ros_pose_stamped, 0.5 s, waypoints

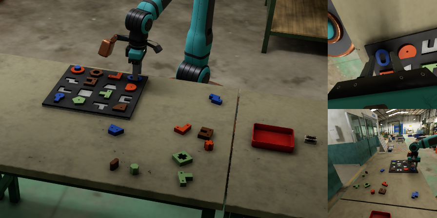R 488 -234 44, 0 0 -100, 99 -13 0, 43. Camera 2238 -70 1040, -84 -2 -55, -7 100 6
pose: {position: {x: 0.4884, y: -0.2339, z: 0.0436}, orientation: {x: -0.752, y: -0.660, z: 0.000, w: 0.000}}
gripper: {position: 0.0430}

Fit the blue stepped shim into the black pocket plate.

pose: {position: {x: 0.5373, y: -0.0419, z: 0.0660}, orientation: {x: -0.815, y: -0.579, z: 0.001, w: -0.001}}
gripper: {position: 0.0499}
